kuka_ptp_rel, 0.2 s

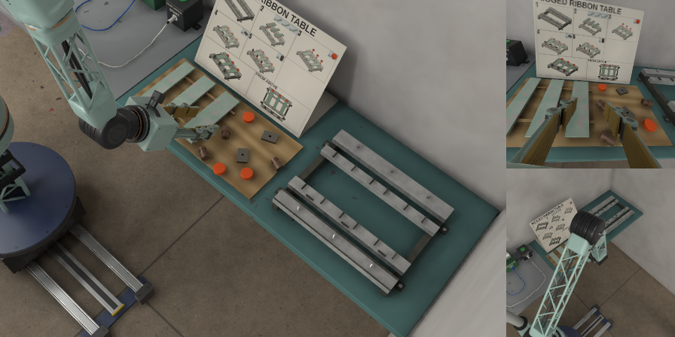R joints -15 44 126 104 47 11, 654 412 84, 10 77 -63, 99 -12 2, 71. Torso joints 165. Base. Camera 1313 -202 1349, -31 41 -86, 75 66 5

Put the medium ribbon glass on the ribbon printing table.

PTP_REL {A1 -1.40, A2 -0.85, A3 5.05, A4 2.56, A5 1.33, A6 -5.46}
